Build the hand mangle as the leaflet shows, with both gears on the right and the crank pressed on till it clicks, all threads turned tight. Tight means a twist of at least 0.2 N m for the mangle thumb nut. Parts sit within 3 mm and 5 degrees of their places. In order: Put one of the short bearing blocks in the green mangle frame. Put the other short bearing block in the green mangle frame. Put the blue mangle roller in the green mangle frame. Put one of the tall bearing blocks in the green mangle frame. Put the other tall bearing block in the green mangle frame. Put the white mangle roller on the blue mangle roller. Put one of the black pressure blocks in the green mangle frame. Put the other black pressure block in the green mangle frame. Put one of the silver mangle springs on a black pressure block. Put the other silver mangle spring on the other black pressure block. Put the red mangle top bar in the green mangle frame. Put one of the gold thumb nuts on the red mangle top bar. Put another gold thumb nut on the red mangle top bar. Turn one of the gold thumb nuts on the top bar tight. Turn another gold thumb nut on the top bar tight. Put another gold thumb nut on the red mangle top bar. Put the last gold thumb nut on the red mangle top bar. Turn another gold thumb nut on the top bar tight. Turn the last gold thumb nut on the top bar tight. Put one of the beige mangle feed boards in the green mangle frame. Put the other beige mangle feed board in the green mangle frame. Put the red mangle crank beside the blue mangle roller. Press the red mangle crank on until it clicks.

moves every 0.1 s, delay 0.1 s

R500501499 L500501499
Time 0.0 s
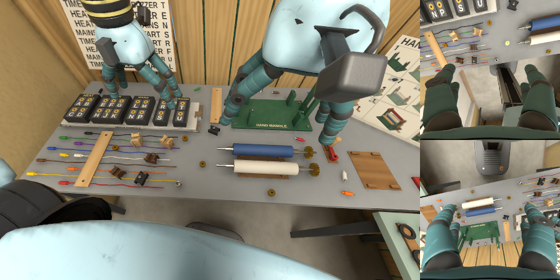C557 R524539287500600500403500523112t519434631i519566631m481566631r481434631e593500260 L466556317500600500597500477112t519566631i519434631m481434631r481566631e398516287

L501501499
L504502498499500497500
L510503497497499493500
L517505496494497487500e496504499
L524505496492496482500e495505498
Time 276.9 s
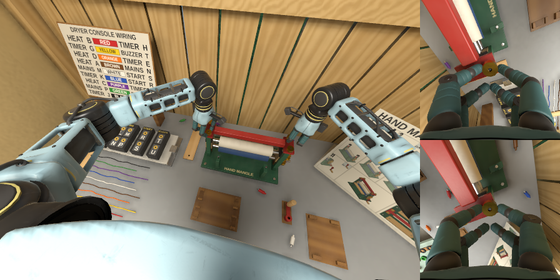C557 R586631338500600500559500581023t518481631i519520631m481509628r481491627e607576265 L495631349500600501441501419023t518520631i519480631m481492627r481508627e428575311

R503501508500445500500 L496500491500445500500r500503500
R502500510500432500500 L497501489500432500500m500498500
R500500510500429500500i500499500m500507501r500494501 L499501488500429500500t500499500m500497501r500503500
R498500511500428500500i500499500m500508502r500492502 L501501488500428499500t500500501m500493502r500508502e500512494
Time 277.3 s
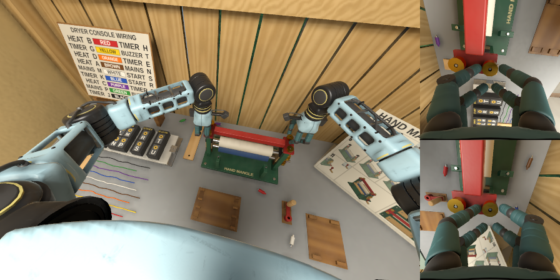C557 R587631342500600500491500600028t518478631i519523631m481513629r481487628e606574268 L494631346500600501509501400027t519522631i519478631m481489627r481511628e427578309

R496500510500428500500m500508502r500492502 L504500488500428499500m500491503r500509503e502511495
R493500509501428500500m500506502r500494502 L506500490500428500500t500501500m500492503r500508503e505511495
R491500507501429500500t501501500i500498500m500501501r500499501 L508501491500429500500t500498499i500502499m500497502r500502501e509513495
R490500505500429500500t501504499i500493498m500494499r500506499 L509501493500429500500t500494498i500507498m500505500r500494499e512514495
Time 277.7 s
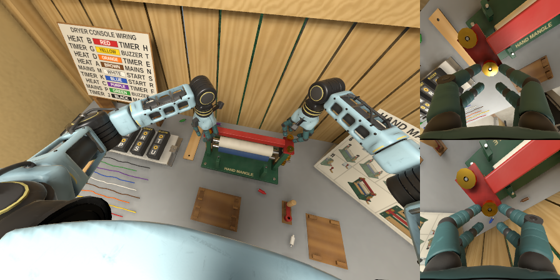C557 R585631345500600500419500558027t518478631i519522631m481521631r481480631e604571271 L496631343500600500581500442027t519522631i519478631m481481630r481519630e429582307

R491500503500442500500t500501500i500499500m500499500r500501500 L508501495500442500500t500499500i500501500m500499501r500500501e510511496
R495500501500466500500t500503499i500494499m500495499r500505499 L504501497500465500500t500497499i500504499m500503499r500496499
R500501498500500500500t500506498i500490497m500492497r500508497 L500500499500499500500t500494499i500508498m500506498r500493498
R505501496500533500500t500508498i500488496m500490497r500510497 L495500501500533500500t500492498i500511497m500510497r500490497
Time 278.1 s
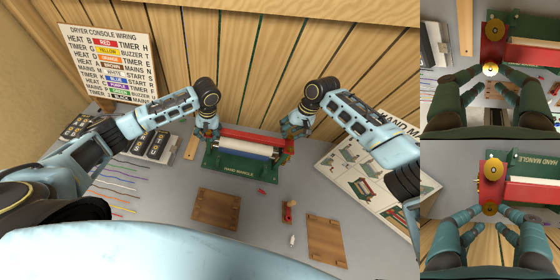C557 R583631346500600500401500514022t519481630i519519631m481515630r481485630e603570272 L498631342500600500599500487022t519519630i519481630m481484630r481515630e431585306

R508501494500555500500m500492497 L491500503500556500500t500493498m500508497r500492497
R509500493500566500500t500508498i500488496m500494498r500505498e506502493 L490500505500567500500t500491498i500512497m500507498r500494498
R508500491500570500500t500507498i500487496r500503499 L491501506500570500500m500504499
R506500490500571500500 L493500508500570500500i500512496
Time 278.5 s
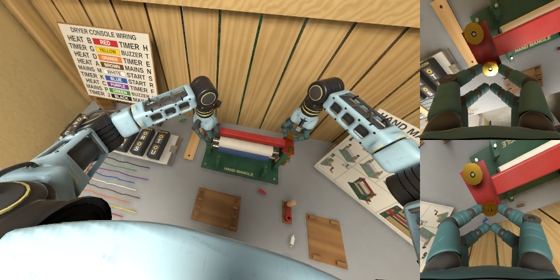C557 R586631344500600500434500575020t518482630i519518630m481507627r481492627e604571270 L495631343500600500566500425020t519518631i519482631m481493627r481507627e428581308

R504500488500570500500 L495501509500570500500t500492497i500511496m500501500r500499500
R501500488500570500500 L498501510500570500500t500495498i500508497m500498501r500502501e499486507
R499501487500570500500 L500501510500571500500t500496499i500506499m500495502r500504502e502486507
R497501488500570500500 L502500510500571500500t500497499i500505499m500494502r500505502e504487507
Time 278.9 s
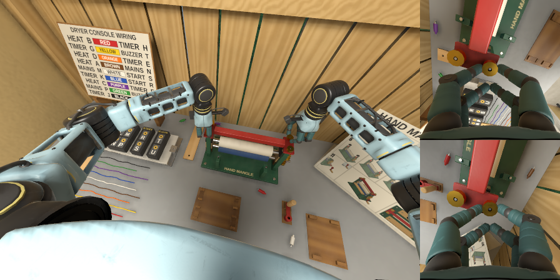C557 R587631341500600500512500599020t518482630i519518631m481507627r481493627e607574267 L494631347500600500488500401021t519518631i519481631m481491628r481508628e427577310

R496500490500558500500t500503499i500494498m500499500r500501500 L503500507500558500500t500498500i500503500m500498501r500502501e505491505
R497501493500537500500t500501500i500501500m500499500r500499500 L502501504500537500500t500499500i500501500m500503499r500498499
R499500499500505500500t500498500i500502500m500502500r500498500 L500501499500504500500t500502500i500498500m500502499r500499499
R502501504500470500500t500497500i500503500m500504500r500497500 L497501495500470500500t500504500i500497500m500499499r500501499
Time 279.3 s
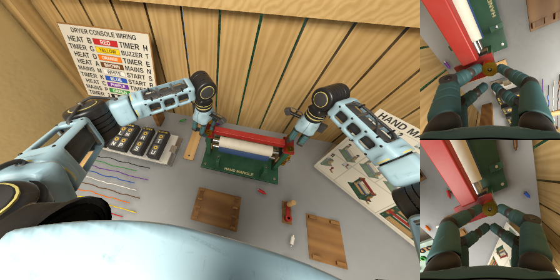C557 R586631338500600500559500581023t518481630i519520631m481507627r481492627e607576265 L495631349500600500441500419023t519519631i519480631m481490628r481509628e428575311

R503501508500445500500 L496501491500445500500i500497499
R502501510500432500500r500498500 L497501489500432500500t500501500r500502500
R500500510500429500500m500501500 L499500488501429500500i500501500m500493502r500507502e497510494
R498500510500428500500m500507502r500493502 L502500487500428500500t500500499i500501500m500492502r500509502e499510495
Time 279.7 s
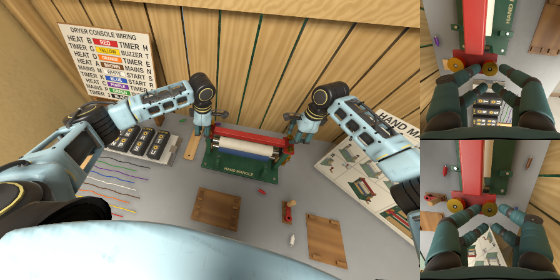C557 R587631342500600500491500600027t518478630i519522631m481511627r481489627e606574268 L494631346500600500509500400028t519522631i519477631m481487628r481512628e427578309

R496500509500428500500m500509503r500491503 L504500488500428500500t500501500m500492502r500509502e502511495
R493500509500428500500t500500501m500509503r500491503 L506501489500428499500t500501500m500494501e505513495
R491500507500428500500t500503500i500496500m500503502r500497502 L508501492500429500500t500499500i500501500m500500501r500500501
R490500505501429500500t500504500e495493509 L509501493500429500500t500496499i500506498m500506499r500494499
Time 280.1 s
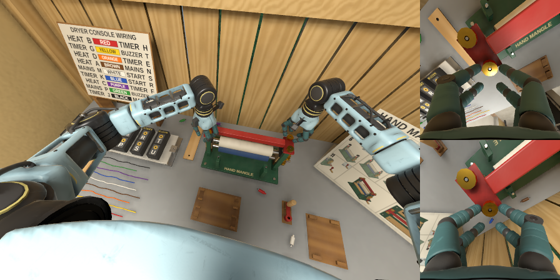C557 R585631345500600499419500558026t518479631i519522631m481519630r481481630e603571271 L496631343500600500581500442028t519522631i519478631m481480630r481520630e428582307

R491500503501442500500t500501499i500497499m500498500r500502500e498493504 L508501495500442500500t500496500i500504500m500503501r500498501
R495500501501466500500t500504499i500493498m500493498r500507498 Lt500499500i500502500m500501500r500499500
R500500499500500500500t500507498i500488496m500489496r500512496 L500501499501499500500t500496499i500506499m500504499r500496499
R505500497500533500500t500507498i500488496m500489496 L494501501501532500500t500493497i500511496m500509496r500490496
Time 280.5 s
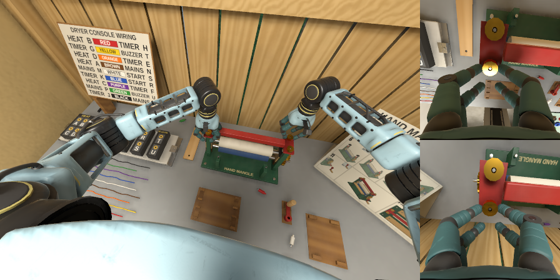C557 R583631346500600500401500514021t518481630i519519631m481513629r481487629e603570272 L498631342500600500599500486023t519520631i519481631m481484630r481517630e431585306

R508500495500556500500t500508498i500487496r500508498 L491500503500555500500i500512496m500510496r500490496
R509501493500567500500m500495499 L491500505500567500500t500492498i500512496m500508497r500491497
R508500491500570500500 L492500507500570500500r500496499
R506500489500570500500m500498500e506504491 L494500508500571500500e494484507
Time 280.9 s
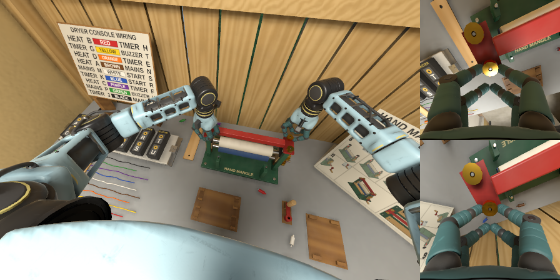C557 R586631344500600500434500575020t518482630i519518631m481507627r481493628e604572270 L495631343500600500566500425020t519519630i519482630m481493627r481507627e428581307

R504500488500570500500t500507498i500489496m500499500r500501499e507504491 L495500509500570500500
R501501488500570500500t500506498i500490497m500501500r500499500 L498500510500570500500
R499501488500570500500t501505499i500492498m500503501r500498501 L500500510500570500500
R497500488500570500500t501504499i500493498r500497501 L502500509501571500500
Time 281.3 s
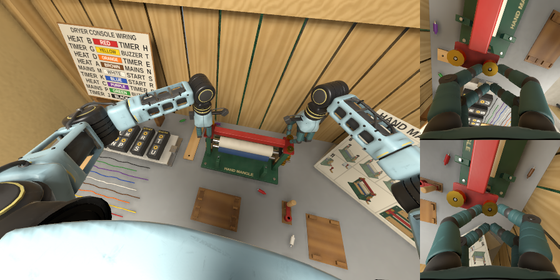C557 R587631341500600500512500599021t518482631i519519631m481508628r481492628e607574267 L494631347500600500488500401021t519518630i519482630m481493627r481507627e427577310

R496500490500558500500t500502500i500496499m500501501r500499501 L503500507501559500500t500496499i500506498m500501500r500499500
R497501493500537500500t499500500i500500499m500498500r500501500 L503500504500537500500t500501500i500501500m500499500r500500499
R499501499500505500500t499498500i500502500m500500499r500499500 L500500499500504500500t500502500i500498500m500498500r500502500
R502501504500470500500t500497500i500503500m500502500r500497500 L498500494500470500500t500503500i500497500m500497500r500504500e497502498
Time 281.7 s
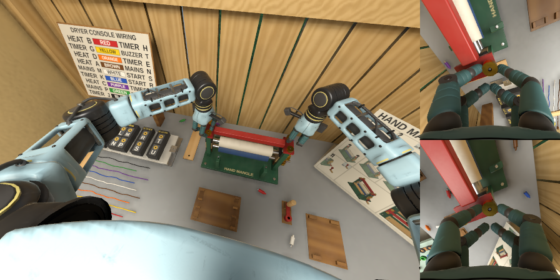C557 R586631339500600500559500581023t518480631i519520631m481508628r481491628e607576265 L495631349500600500442500419023t519520631i519480631m481492627r481508627e429575311

R503500508500445500500m500503500 L496501490500445500500m500497500e494506496
R502500509500432500500i500501500 L497501488500432500500t500501500e495509495
R500500510500429500500m500508502r500493501 L499501488500429500500t500499500e497511494
R498500510500428500500m500509502r500491502 L501500488500428500500t500499500m500496501r500503501
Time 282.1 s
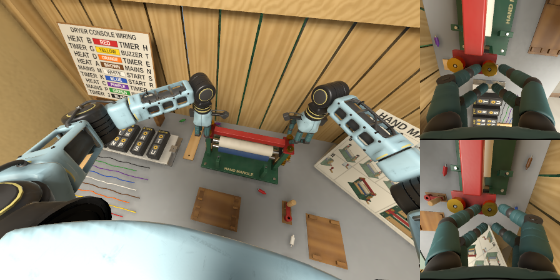C557 R587631342500600500491500600027t518478631i519522631m481512628r481487629e606574268 L494631346500600500509500400027t519521631i519478631m481489627r481511627e427577309

R496500510500428500500i500501500m500509502r500491502 L504501489500428499500t500500501m500493502r500507502
R493500509500428500500m500506502e493491511 L506501490500428499500t500501500m500491503r500509503
R491501507500429500500t501501500i500498500m500500501r500501501e494492509 L508501491500429500500t500497500i500504500m500496503r500505503
R490500505500429500500t501505499i500492498m500493499r500507499e495492508 L509500493500429500500
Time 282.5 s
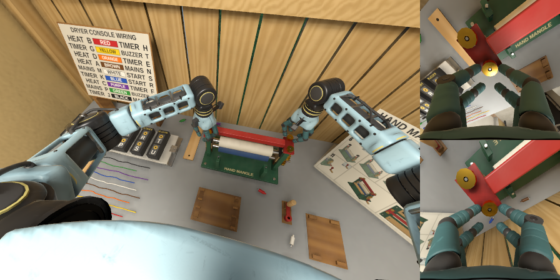C557 R585631345500600500419500558028t518478631i519522631m481520631r481480631e604571271 L496631343500600500581500442026t519521631i519478631m481482630r481518630e428582307

R491500503500441500500t500501500i500498500m500499500r500501500 L508501495500441500500t499500500i500501500m500498501r500502501
R494500501500464500500t500505499i500494499m500495499r500505499 L505501497500464500500t500498499i500504499m500503499r500496499
Rt500507498i500490497m500492497r500508497 L502501499500485500500t500494498i500509497m500508497r500491497
Rt500508497i500487495m500490496r500510496 Lt500492497i500512496m500511496r500488496
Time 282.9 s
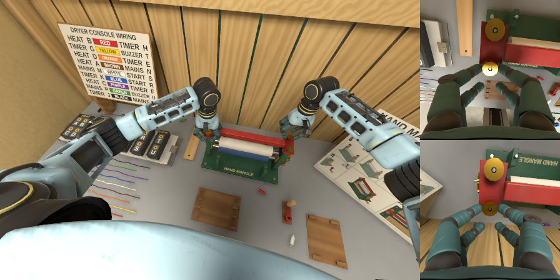C557 R583631346500600500400500510022t519481631i519519631m481514630r481485630e602570273 L498631342500600500600500491022t518519630i519481631m481484630r481516630e431585306

Rt500509498i500487496m500491497r500509497
Lt500492498i500512496m500507498r500493498
R502500498500512500500t500508498i500487496 L497500499500513500500
R505500496501535500500i500488496m500499500r500501500 L493500501500535500500m500502500
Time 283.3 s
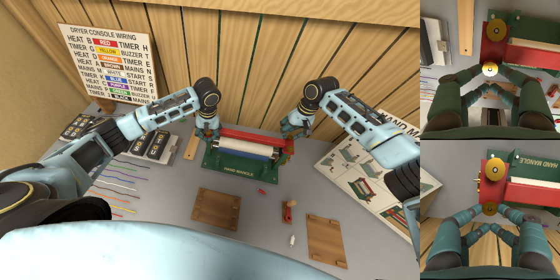C557 R583631346500600500401500512021t519482631i519519631m481507627r481493627e602570273 L498631342500600500599500488021t518519630i519482630m481493627r481507627e431585306

R508500494501556501500t500506498i500490497m500501501r500498501 L491500503500556500500
R509500492500567501500t500504499i500493498m500504502r500496502 L490500505500567500500i500511497m500501500r500499500e490484507
R507500491500570500500t500503499i500494498m500505502r500495502 L491500506500571500500t500493498i500509497m500499500r500501500
R506500489500571500500t500502500i500495499m500506502r500494502 L493500508500571500500t500494498i500509497
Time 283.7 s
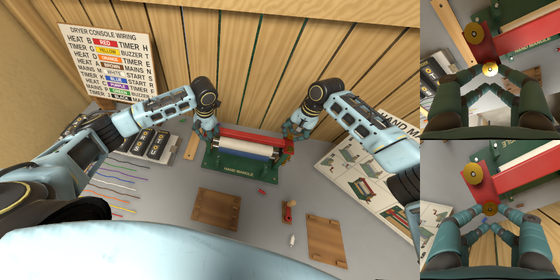C557 R586631344500600500433500574022t518481631i519519631m481510629r481490629e604572270 L495631343500600500567500426021t518519631i519482631m481492628r481507628e428581308

R504500488500571500500i500496499m500505501r500495501e508504489 L495500509500571500500t500495499i500508498m500498501r500502501
R501500487500571501500m500503501 L497500510500571500500i500507498m500498501r500502501
R499500488500571501500t500503499i500495498m500501500r500499500 L500500510500571500500i500508497
R497501488499571500500 L503500510500571500500i500508497
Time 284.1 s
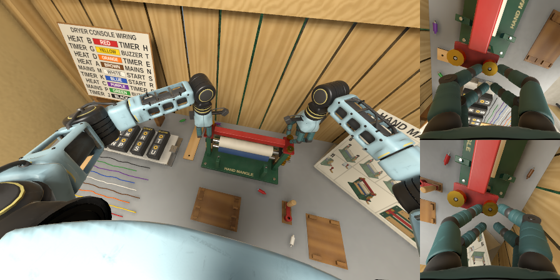C557 R587631341500600501512499599022t518481631i519519631m481514630r481485630e607574266 L494631347500600500488500401021t518518631i519481631m481491628r481509628e427577310

R497501490499559500500t500501499i500498499 L503500507500559500500t500497499i500504499
R498501493500537500500t500500501i500500501 L502500504500538500500t500500499i500500501m500501500r500499500
R500500498500504500500t500498500i500502500m500502500r500498500 L500501499500504499500t500502500i500498500m500498500r500502500e499497501
R502500503500470500500t500496500i500504500m500505500r500496500 L498501494501470499500t500504500i500497500m500496500r500504500e496501499
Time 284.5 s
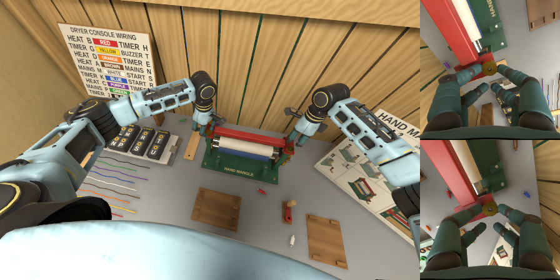C557 R586631338500600500558500581024t518480632i519520631m481514630r481485630e607576264 L495631349500600500441500419024t518519631i519479631m481490628r481509628e429575311

R503501508500445500500m500504500 L496501491501444500500
R502501510501432500500i500502500m500505500r500496500 L497501489500432500500t500501500
R500500511501429500500i500499500m500504501r500496501e496490510 L499501488500429500500i500500499m500494501r500507501
R498500510501428500500i500499500m500504501e495489511 L502500488500429500500t500500501i500501500m500493502r500508502
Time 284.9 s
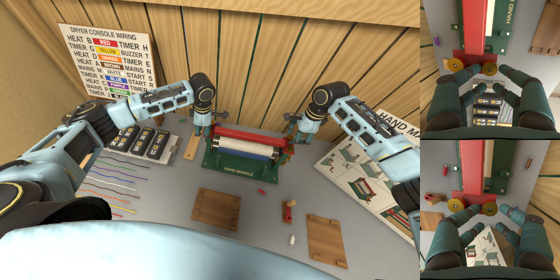C557 R587631342500600500491500600030t518477631i519523631m481519630r481481630e606574267 L494631346500600500509500400028t518522631i519477631m481486629r481514629e427577309

R495500510500428500500t500501500r500497501 L504500488500429500500m500493502r500508502
R493500508500428499500 L506501489500428500500t500501500
R491500507501429499500t500502499i500498499m500499500r500501500 L507501491500428500500t500498500i500502500m500500501r500500501
R490501505501429500500t500505498i500492498m500493498r500507498 L509501493500428500500t500494498i500507498m500506499r500493499e510513496
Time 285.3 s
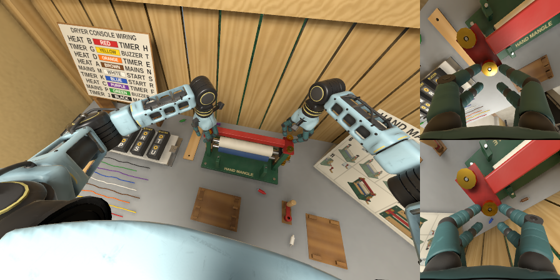C557 R585631345500600500419500558028t518478631i519522631m481521631r481479631e604571271 L496631343500600500581500442027t518522631i519478631m481480631r481521631e429583307

R491500503500442500500t500501500i500498500m500499500r500501500 L508500495500442500500t500498499i500502499m500501500r500499500
R495500501500465500500t500504500i500494499m500495499r500505499 L505501497501466500500t500495498i500507498m500506498r500495498
R500500499500499500500t500506499i500490497m500493498r500508498 L500500499501500500500t500493498i500511497m500509497r500492497
R505501497500533500500t500508498i500488496m500490497r500510497e503499496 L494500501501533500500
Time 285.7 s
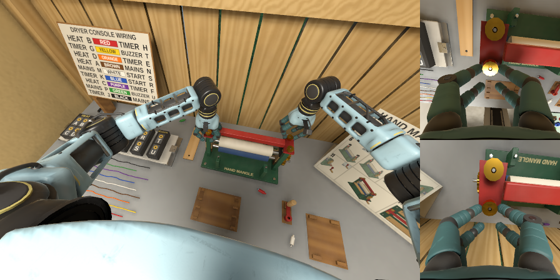C557 R583631346500600500401500513022t518481631i519519631m481516629r481484630e603570272 L498631342500600500599500486022t518519630i519481630m481486629r481515629e431585306

R508501494500556500500t500508497i500487496m500490497r500510497 L491500503500556500500t500496500i500506499m500501500r500498500
R509500493500567500500t500509497i500487496 L491500505500567500500t500495499i500507498m500499500r500500501
R508500491500570500500 L492500507500569500500i500509497m500499500r500500501
R506500489500570500500 L494501508500570500500t500494498i500510497m500502499r500498499
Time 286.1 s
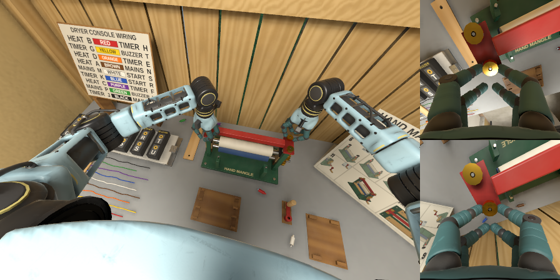C557 R586631344500600500434500575020t518482630i519519631m481507627r481493627e605572270 L495631343500600500566500425021t518519631i519481631m481489628r481512629e428581308

R504500488500570500500t501508498m500499500 L495501509500570500500t500493498i500512496m500504499r500496498
R502500488500570500500e506506491 L498500510500570500500m500504499r500496498e500486507
R499500488500571501500e505505492 L500500510500570500500t500491498i500514496m500505499r500496499e502485508
R497501488500571501500t500506498i500488496m500501500r500499500 L502500509500570500500m500503499
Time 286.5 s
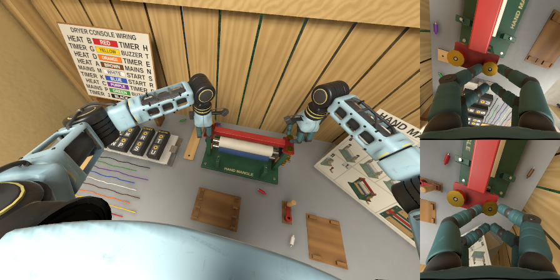C557 R587631341500600500512500599020t519482631i519519631m481507627r481493627e607574266 L494631347500600500488500401020t518518631i519482631m481492627r481508627e427576310

R496501490500558501500t500503499i500494498 L503500507500559500500t500496499i500507498m500501500r500499500
R497500494500537500500t500501500i500501500m500499500r500501500 L502501504500538500500t500501500i500500499m500498500r500501500
R499500498500504500500t500498500i500503500m500502500r500498500 L500501499500505500500t500503499i500498499m500496500r500504500
R502500504500470500500t500497500i500504500m500504500r500497500 L497501494500469500500t500504499i500497499m500495500r500505500
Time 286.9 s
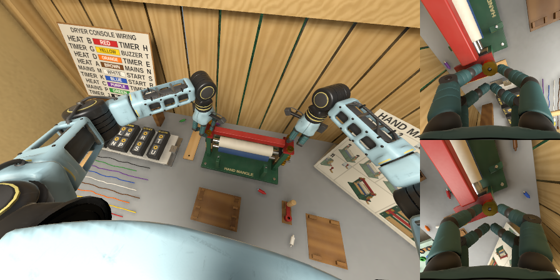C557 R586631338500600501558500581023t518481631i519520631m481508627r481492627e608576264 L495631349500600500441500419023t518519631i519480631m481492627r481508627e428574311

R503501508500445500500 L496501490500444500500t500503500i500498500
R502500510500432500500i500501500 L497500488500432500500t500501500
R500501510500429499500m500507502r500493502 L499501488500429500500e498509495
R498500510500428499500m500508503r500492503 L502501488500429500500i500501500m500495502r500505502
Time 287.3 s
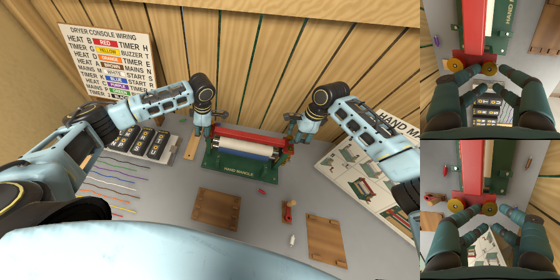C557 R587631342500600500491500600028t518478631i519523631m481512628r481489627e606574267 L494631346500600500509500400028t518522630i519478631m481488627r481512627e427578309

R495500509500428500500m500508503r500491503 L504501489500429500500i500501500m500494502r500506502
R493500509500428500500m500506502r500493502e494491510 L506501490500428500500t500500501m500492503r500507503
R491500507501428500500t500504500i500496500m500500501r500499501e495492509 L507500491500428500500t500497501i500504501m500497503r500502503
R490500505501429500500e496493508 L509500493500428500500t500496501r500500502
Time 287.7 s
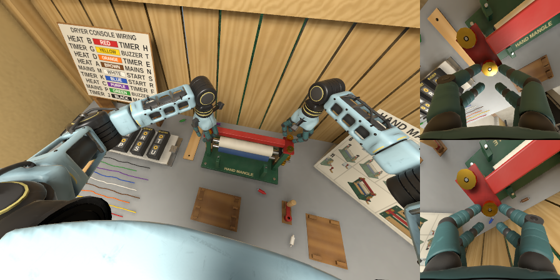C557 R585631345500600500418500558027t518479631i519522631m481520630r481480630e604571271 L496631343500600500581500442026t518521631i519479631m481481630r481519630e428582307

R491500503501442500500t500501500i500498500m500500501r500500501 L508500495500442500500t500498499i500503499m500502500r500498500
R494501501500466500500t500502499i500496499m500496499r500504499 Lt500495498i500508497m500507497r500493497
R500501499500500500500t500506498i500491497m500492497r500509497 L500501499500500500500t500493497i500512496m500511496r500489496
R505500497500533500500t500508497i500488496m500488496r500512496 L494501501501533500500i500512496m500510496r500490496
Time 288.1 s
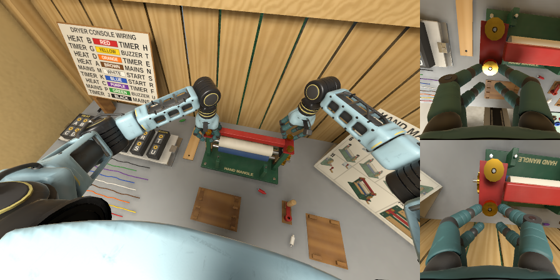C557 R583631346500600500401500513022t519481631i519519631m481516630r481484630e603570272 L498631342500600500599500486021t518519630i519482631m481487629r481513629e431585306

R508500495500556500500 L491500503501555500500t500492498i500512496m500508498r500492498e490486505
R509500493500567500500t500509498i500487496m500493498r500507498 L491500505500566500500i500512496e490484506
R508500491500570500500 L492500507500569500500t500492498e492484507
R506500490500570500500 L494500508500570500500m500501500r500499500e495486506
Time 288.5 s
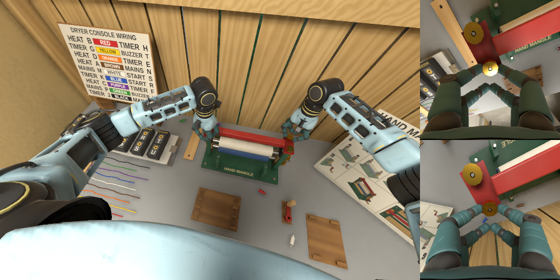C557 R586631344500600500434500575021t518482631i519519631m481507627r481493627e605572270 L495631343500600500566500425020t518518631i519482631m481493628r481507628e428581308

R504500489500570500500t500508498i500488496m500499500r500501500 L496500509500571500500t500495498i500509497m500499500r500502500
R502500488500570500500t500505498i500491497m500502501r500498501 L498500510500571500500t500496499i500507498m500496501r500504501
R499501488500570501500t500504498i500494498m500504501r500496501 L500500509500571500500t500498500i500505499m500495502r500505502
R497500488500570501500t500503499i500495499m500505502r500494502e505506491 L502500509500570500500i500505499m500495502
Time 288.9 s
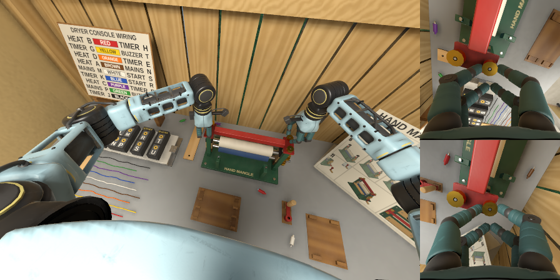C557 R587631341500600500512500599021t518481631i519519631m481509628r481492628e607575266 L494631347500600500488500401021t518519631i519481631m481490628r481510628e427577310

R497500490500559501500t500502500i500497500m500502501r500498501 L503500507500558500500t500499499i500503499m500499500r500501500
R497500493500537500500t500501500i500499500m500498499r500503499 L503501504500537500500i500501500m500503499r500497499
R499500498500504500500t500498500i500502500m500499499r500502499 L501501499500505500500t500502500i500498500m500501499r500499499
R502500504500470500500t500496500i500504499m500502499r500499499 L498501494500470500500t500504500i500497499m500499499r500502499e497502498
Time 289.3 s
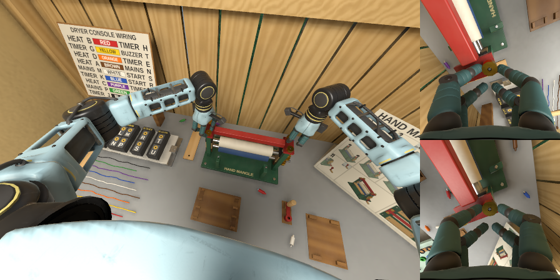C557 R586631338500600501558500581024t518480631i519520631m481510628r481491628e608576264 L495631349500600500441500419023t518519630i519480632m481490629r481510629e429575311

R503500508500445500500r500497500 L496500490500445500500t500503500i500497499
R502501510500433500500t500499500i500502500m500506501r500493501 L496500488500432500500t500501500m500498500
R500501510500429499500i500499500m500508502r500492502 L499501488500429500500i500500501m500493502r500507502
R498500510500428500500m500508503r500491503 L501501488501428500500i500501500m500493502r500507502
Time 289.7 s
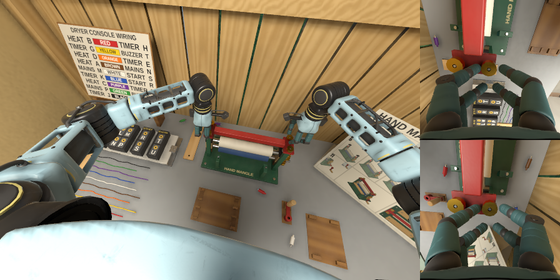C557 R587631342500600500491500600029t518477631i519523631m481515629r481486629e606573268 L494631346500600500509500400028t518522631i519477631m481487628r481513628e427578309

R495500509500428500500i500499500m500507502r500493502 L504501489501428500500m500492502r500508502e502511495
R494500508501428500500 L506501489500428500500t500501501
R491500507501428500500t500503500i500498501m500501501r500499501 L508501491500429500500t500499500i500502500m500500501r500500501
R490500505501429500500t500504499i500495499m500495499r500505499e496492508 L509500493500429500500t500496499i500507498m500507499r500493499
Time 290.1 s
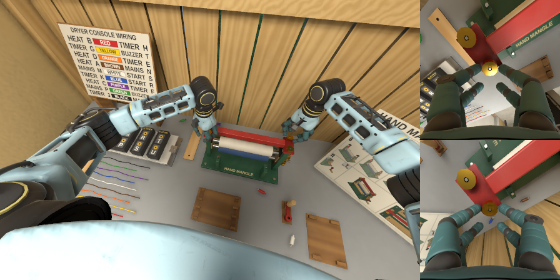C557 R585631345499600500418499558027t518478631i519522631m481521631r481479631e604572271 L496631343500600500581500442027t518522631i519478631m481480630r481520630e428582307

R491501503500441500500t500504500i500496500m500497500r500503500 L508500495500441500500t500499500i500501500m500500501r500500501
R494500501501464499500t500502499i500496499m500497499r500503499 L505500497500464500500t500496499i500505499m500504499r500496499
Rt500505498i500492497m500494498r500506498 Lt500493498i500509497m500507497r500493497
Rt500508497i500487495m500489496r500511496 L500501500501496500500t500491497i500512496m500510496r500490496
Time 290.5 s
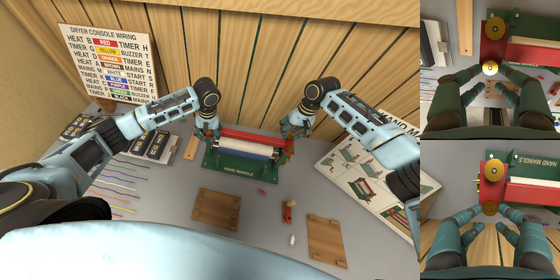C557 R583631346500600500400500509022t518481631i519519631m481517630r481483630e603570272 L498631341500600500600500490022t518519630i519481630m481485630r481515630e431585306

R500501499500500500500i500488496 Lt500495499i500507498m500504499r500496499
Rt500508498i500488496 Lt500497499i500504499m500498501r500502501
Rm500497499
hold
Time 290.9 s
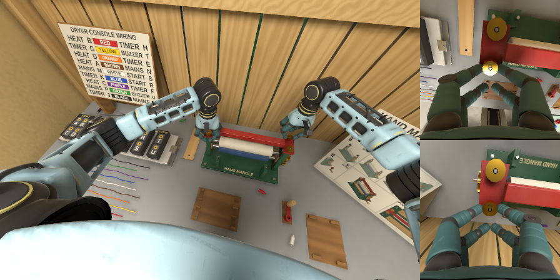C557 R583631346500600500400500509021t518482630i519518630m481508627r481492627e603570272 L498631342500600500600500491022t518519630i519481630m481488629r481512629e431585306

R502500499500513500500r500501500 L497500500500513500500
R505500498500535500500 L494501502499536500500
R508500496499556500500 L491501504499556500500t501496499i500505499e491486506
R508500494499567500500 L490501506499567500500t501495499i500507499m500502500r500498500
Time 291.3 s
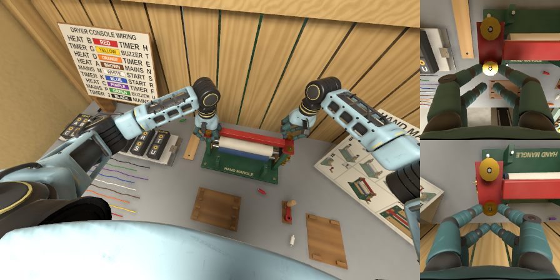C557 R584631346500600500409500541020t518482630i519519630m481508627r481493627e603571272 L497631342500600500591500459022t518519630i519481630m481487629r481513629e429583307

R507500492500570500500 L491501508500571499500t500494499i500508498m500503499r500497499
R506500491500571500500 L493501509500572499500t500493498i500509497m500504498r500496498
R504500489500571500500e507505490 L496501510500572499500t500492498i500511496m500505498r500496498
R502500488500571500500e507504491 L498501511500571500500t500492497i500512495m500505498r500495498
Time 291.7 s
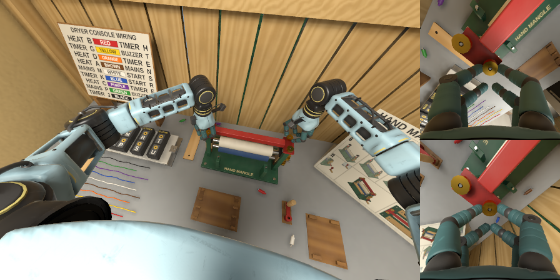C557 R587631343500600500470500595020t518481631i519518630m481508627r481493627e605573269 L494631345500600500530500405021t519519631i519482631m481490628r481510628e427579309

R499500488500571500500i500490497m500500501r500500501 L501500511500571500500i500512496m500503499
R497500488500571500500m500501501 L503500510500571500500r500498500
R496500490500559500500t500504499i500495499r500499500 L504500507500559499500t500496499i500506498r500500501
R497500494500538500500t500499500i500499500m500500499r500500499 L503500504500538499500t500500501i500499500m500499500r500501500
